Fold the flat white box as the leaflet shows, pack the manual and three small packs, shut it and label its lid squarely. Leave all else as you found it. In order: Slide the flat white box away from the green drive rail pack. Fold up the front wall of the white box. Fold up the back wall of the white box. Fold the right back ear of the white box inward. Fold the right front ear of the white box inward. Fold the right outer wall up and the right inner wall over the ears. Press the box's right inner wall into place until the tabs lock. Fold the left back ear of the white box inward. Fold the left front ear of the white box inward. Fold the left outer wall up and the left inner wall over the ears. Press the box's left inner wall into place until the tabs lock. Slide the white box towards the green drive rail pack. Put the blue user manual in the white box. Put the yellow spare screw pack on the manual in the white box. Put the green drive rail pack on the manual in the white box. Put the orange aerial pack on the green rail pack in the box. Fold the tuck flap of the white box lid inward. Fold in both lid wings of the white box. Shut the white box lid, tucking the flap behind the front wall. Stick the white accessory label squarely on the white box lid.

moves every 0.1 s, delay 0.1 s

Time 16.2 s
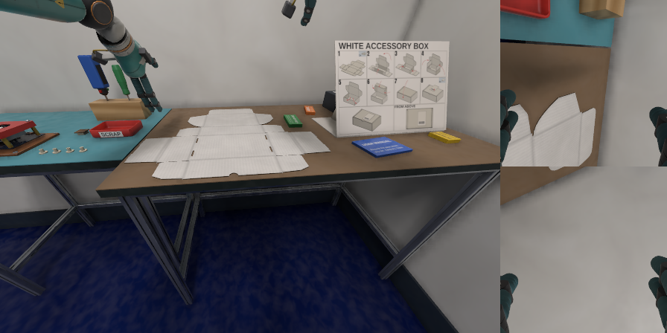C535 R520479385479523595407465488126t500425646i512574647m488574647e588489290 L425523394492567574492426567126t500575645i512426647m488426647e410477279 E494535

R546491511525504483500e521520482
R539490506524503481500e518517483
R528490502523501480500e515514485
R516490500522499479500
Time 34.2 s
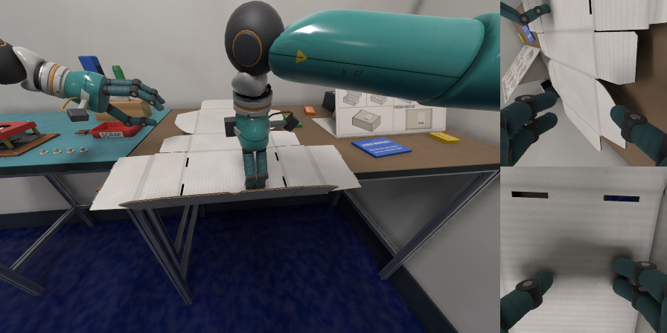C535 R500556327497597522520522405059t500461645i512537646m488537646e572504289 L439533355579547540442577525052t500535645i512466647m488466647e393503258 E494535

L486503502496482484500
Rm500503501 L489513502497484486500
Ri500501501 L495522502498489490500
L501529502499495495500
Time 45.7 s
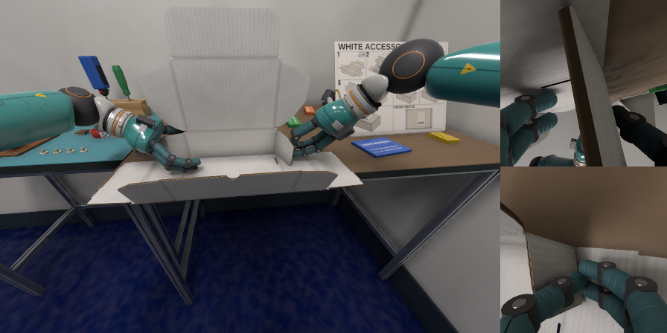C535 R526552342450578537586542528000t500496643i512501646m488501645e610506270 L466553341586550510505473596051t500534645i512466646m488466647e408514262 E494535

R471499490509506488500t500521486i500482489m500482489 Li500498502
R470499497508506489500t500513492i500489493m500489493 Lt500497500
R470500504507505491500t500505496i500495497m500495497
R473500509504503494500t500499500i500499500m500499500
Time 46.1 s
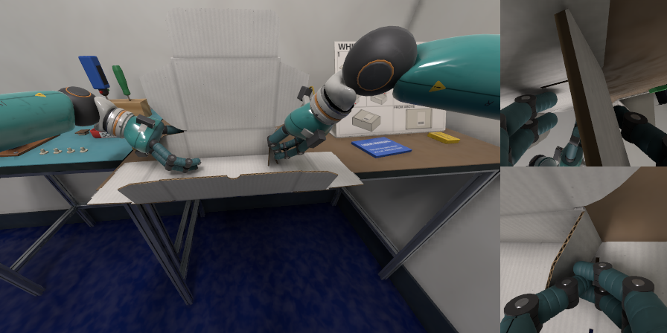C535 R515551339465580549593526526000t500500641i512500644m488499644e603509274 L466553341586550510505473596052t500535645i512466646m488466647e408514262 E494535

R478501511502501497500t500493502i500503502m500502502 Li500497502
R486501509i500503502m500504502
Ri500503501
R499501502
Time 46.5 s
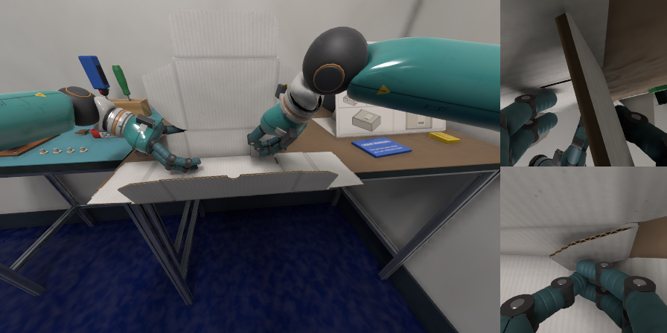C535 R507551343469580552595521525000t500496642i512501646m488501646e592510279 L466553341586550510505473596053t500536646i512466647m488466647e408514262 E494535

Li500497501
Rt500496501i500503501
Rm500503501 Lt500495499
hold
R506501498
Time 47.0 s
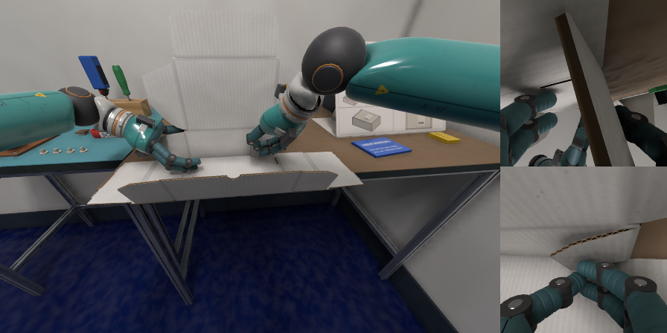C535 R507551343469580552595521525000t500494642i512502646m488503646e592510279 L466553341586550510505473596053t500536645i512466646m488466647e408514262 E494535

R515502493499501500500 Lt500494499
R524501492497499502500t500505498i500496498m500495498
R528499493495497506500t500511495i500492496m500490495
R523485494495497507500t500511495i500491495m500490495 Li500497502
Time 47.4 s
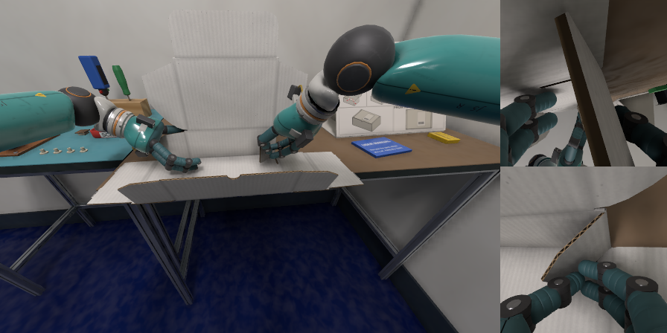C535 R515551340466580549594524525000t500494642i512503646m488503646e598510276 L466553341586550510505473596053t500536645i512466646m488466647e408514262 E494535

R512468493t500507497i500494497m500494497
R506459486497498501500t500500501i500499500m500499500
R509461477494497500500t500496502i500502501m500502501
R516473467490495499500i500502501
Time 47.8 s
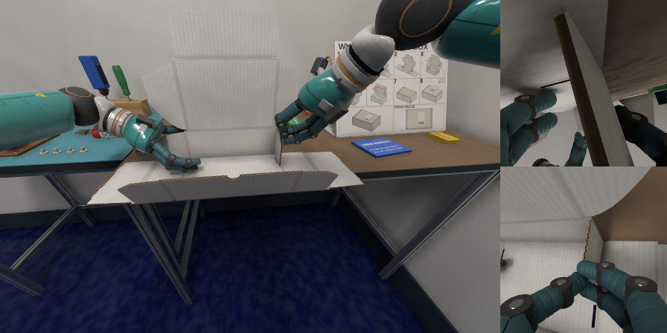C535 R521537334460581544591530527000t500495643i512502646m488502646e608502274 L466553341586550510505473596053t500536645i512466647m488466647e408514262 E494535

R522489457485493499500
R526499452483492498500t500499500
R527502451482491498500t500506497i500495497m500495497
R523508456486492499500t500518490i500485492m500485492
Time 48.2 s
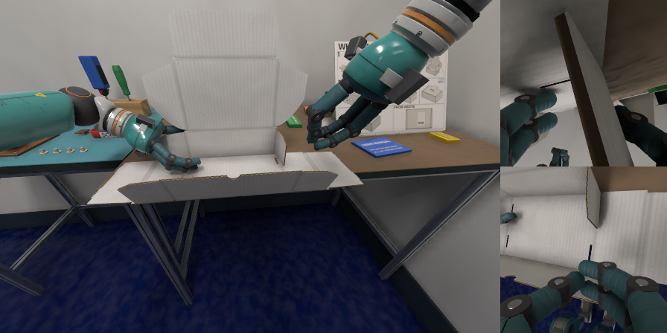C535 R532532311459589518589535529000t500493643i512503646m488503646e621492267 L466553341586550510505473596053t500536645i512466647m488466647e408514262 E494535

R517516465492494499500t500518490i500485492m500485492 Lt500494500
R508526479499496498500t500510495i500491496m500491496
R499533494507499498500t500503499i500497499m500497499 Li500496502
R495537502511501499500t500496502i500502501m500502501 Lt500494499
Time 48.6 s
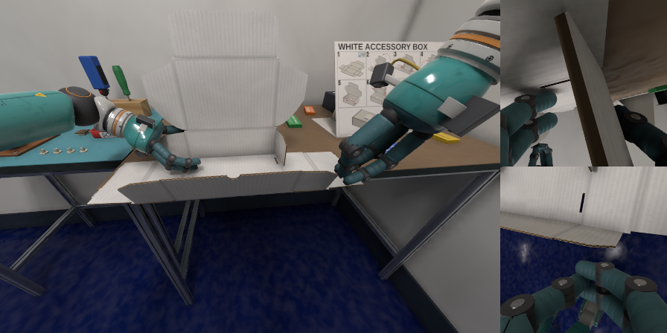C535 R536542301460591514588533534000t500496642i512501645m488501645e626494259 L466553341586550510505473596053t500536646i512466647m488466647e408514262 E494535

R494536504510501500500i500503501m500502501 Lt500494499
R496532505507500500500t500497501i500502501
R499527506
R500518505
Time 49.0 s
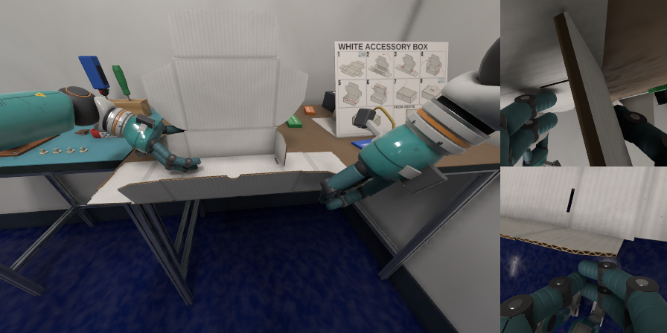C535 R534555302460588524588530537000t500493643i512503646m488503646e625501256 L466553341586550510505473596052t500535646i512466647m488466647e408514262 E494535

hold
Rt500506497i500494497m500495497
R500500501t500518490i500485492m500486492
Rt500526483i500478487m500479487 Li500496501
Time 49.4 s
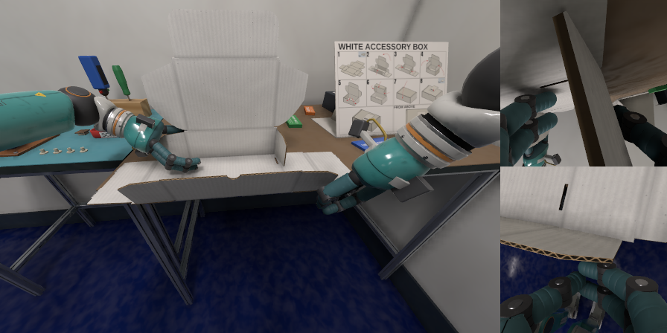C535 R534558303460588524588530537000t500495642i512501645m488501645e624503255 L466553341586550510505473596052t500535646i512466647m488466647e408514262 E494535

Rt500518489i500484491m500485492
Rt500510494i500491495m500491495
R499500501t500502499i500497499m500496499
Rt500497501i500502501m500501501 Lt500495499
R500500501t500494503i500504502m500504502
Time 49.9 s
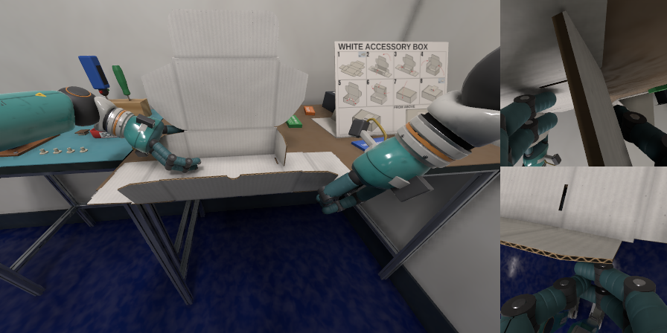C535 R534558303460588524588530537000t500498641i512500645m488500644e624503255 L466553341586550510505473596052t500535646i512465646m488466647e408514262 E494535

Rt500494502
hold
R501500503 Li500497502
R504498511500499499500
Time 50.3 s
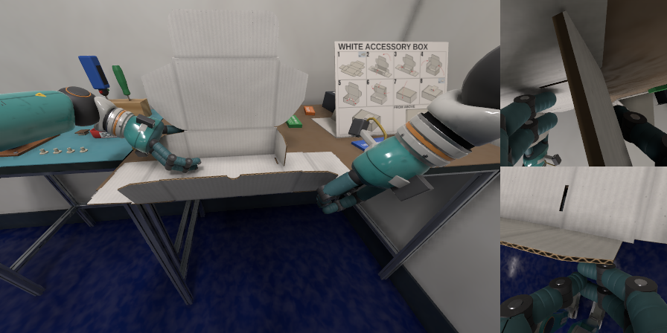C535 R534558303460588524588530537000t500493643i512503646m488503646e624503255 L466553341586550510505473596052t500535646i512465646m488466647e408514262 E494535

R506496519501496498500t500506498i500495498m500495498
R505495523503489496500t500519490i500485492m500485492 Lt500496499
R502493524505481494500t500528482i500477486m500477486
R498492524506476493500t500523485i500481488m500481488
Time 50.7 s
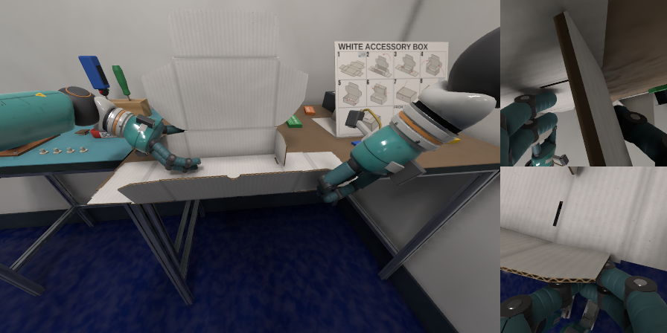C535 R536556310461589523586526545000t500495642i512501645m488501645e623500259 L466553341586550510505473596052t500535646i512466647m488466647e408514262 E494535

R493492524507473493500t500514491i500487492m500487492
R488493522507472492500t500507495i500493496m500493496 Lt500495499
R484493518507472492500t500501499i500498499m500498499
R482495514506472493500t500496502i500503502m500502502
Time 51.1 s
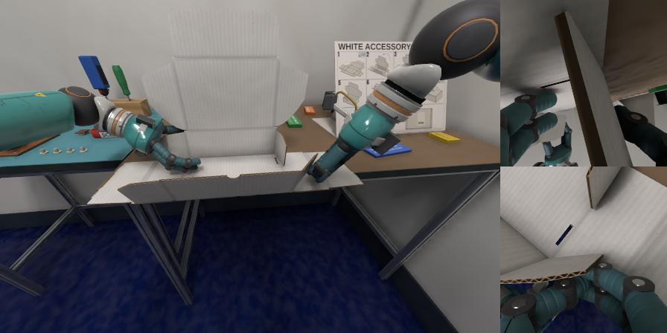C535 R533552320463591517563511577000t500499640i512499644m488499644e617496269 L466553341586550510505473596053t500536645i512466647m488466647e408514262 E494535

R481497510506471494500t500493503i500505502m500505502
R481498506506471494500m500504502 Li500496501
R481499504505471494500
R483500502504471494500
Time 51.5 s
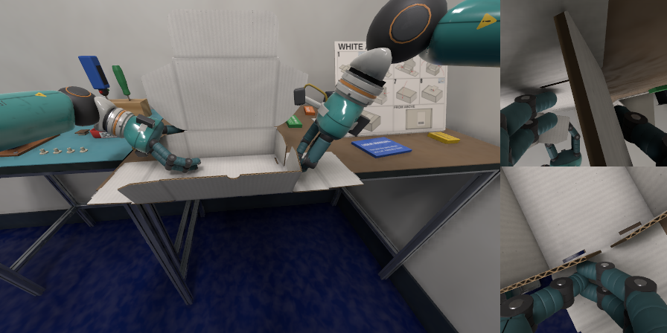C535 R526550324466593510525499597000t500495641i512502646m488503646e608494278 L466553341586550510505473596053t500536645i512466647m488466647e408514262 E494535

R484500501504471494500
R485501500504471494500t500512494i500490496m500490495 Li500496502
R485501499503470495500t500524486i500481489m500480488 Lt500496499
R484501498502470496500t500527482i500477486m500477486
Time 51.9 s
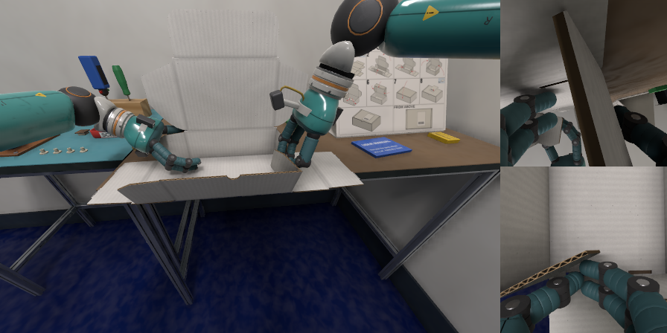C535 R519550324472596503481492598000t500493642i512503646m488503646e599492285 L466553341586550510505473596053t500535645i512466646m488466647e408514262 E494535

R484502496502471496500t500518489i500484491m500484491
R485503494501472497500t500509494i500490495m500490495e480502508
R486503493501474498500t500503498i500496498m500496498
R489503494501479498500t500498501i500500501m500500501 Lt500495500
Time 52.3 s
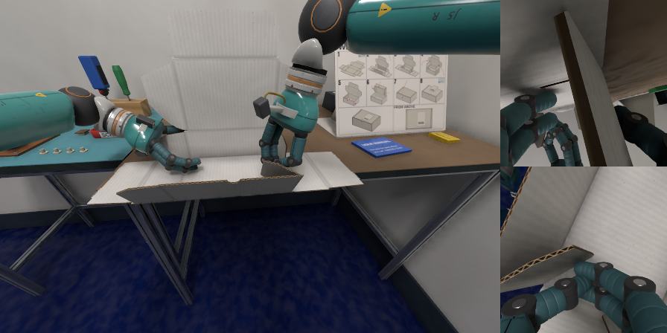C535 R512551322478597494440491580000t500500640i512499644m488499644e590492289 L466553341586550510505473596053t500536645i512466646m488466647e408514262 E494535

R493502496500486499500t500492503i500505502m500505502
R497502498i500505502m500505502
Li500495502
R503500503500505500500
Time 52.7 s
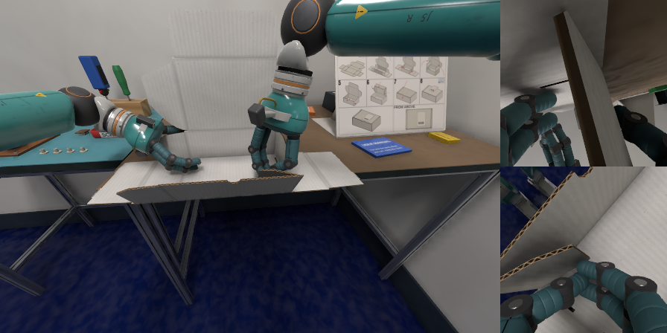C535 R509552319481598490424492564000t500496641i512502646m488502646e586492291 L466553341586550510505473596053t500536646i512466646m488466647e408514262 E494535

R506499505500511501500t500499501i500500501m500501500
R510499507499518502500t500513494i500489495m500489495
R512496509499524502500t500524486i500480488m500480488
R511486508499526502500t500527482i500477485m500477486 Lt500496500
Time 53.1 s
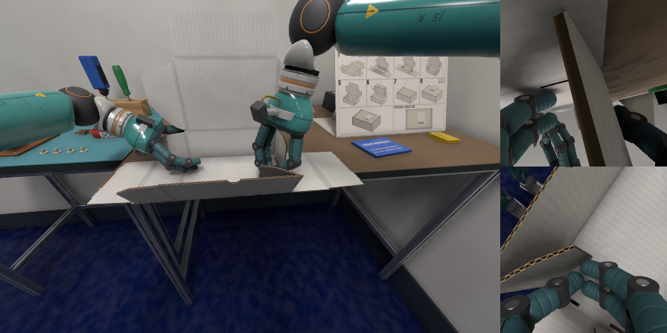C535 R511551321479597493435491576000t500493642i512503646m488503646e589492290 L466553341586550510505473596053t500535646i512466647m488466647e408514262 E494535

R510476505498525503500t500518489i500484491m500484491
R508470503498523503500t500509494i500490495m500490495
R506468501498521503500t500503498i500495498m500496498 Lt500496499
R504473501498517503500t500498501i500500501m500500501
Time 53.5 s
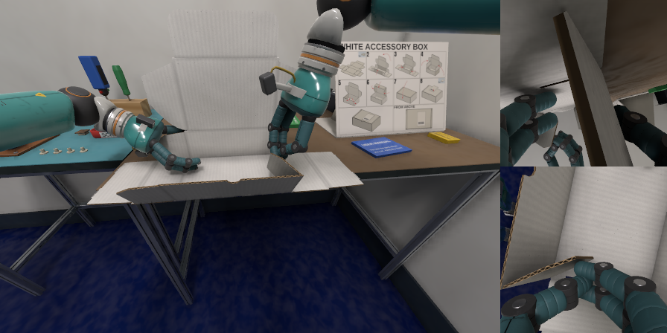C535 R516541323474596500468491594000t500500639i512500644m488499644e596488288 L466553341586550510505473596053t500536646i512466647m488466647e408514262 E494535

R504482501499512502500t500492504i500505503m500505503
R502491502t500493503
hold
Rm500503501
